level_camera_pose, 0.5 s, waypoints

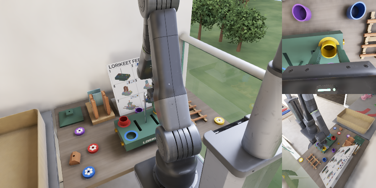R 58 637 784, 0 100 0, 92 0 40, 43. Base. Camera 738, -3 57 82, 100 6 0
R515659446500600500592500540043 B500500500

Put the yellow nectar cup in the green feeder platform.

R514659446500600500592500540058
